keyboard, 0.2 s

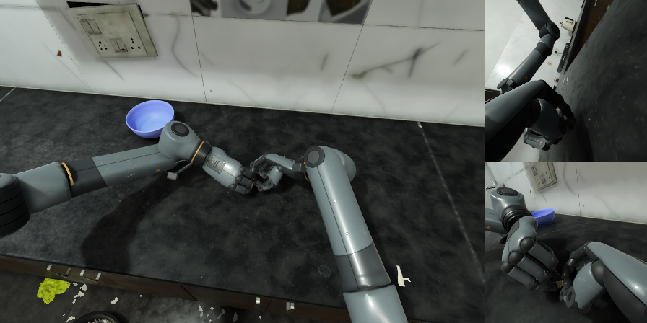R 26 566 355, -66 70 -27, -33 5 94, 0, tips 17 40 108, 24 51 109, 6 45 63, -14 43 56. L 5 564 345, 60 78 15, -61 34 71, 0, tips 16 -39 123, 24 -54 124, 6 -45 64, -14 -43 56. Camera 584, -1 80 60, 100 1 0

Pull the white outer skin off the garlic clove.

R> d3 r1 w1
